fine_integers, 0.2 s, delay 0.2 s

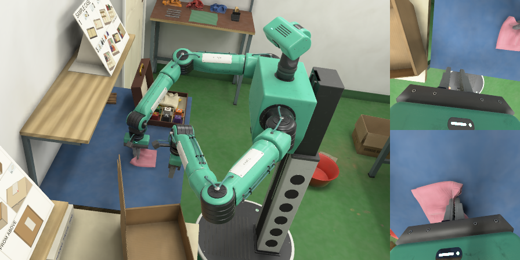R 628 29 795, -2 -1 -100, 100 2 -2, 3. L 449 241 927, 11 -1 -99, 1 -100 1, 22. Base. Camera 417 1350 2007, -3 -79 -61, -99 -6 13
62784,2855,79522,-21947,-22302,321,262,44892,24114,92740,31294,162,1802,2166,0,0,0

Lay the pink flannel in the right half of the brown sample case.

62081,2813,81878,-22038,-22396,111,326,44877,24114,92758,31293,160,1803,2166,-1,1,1
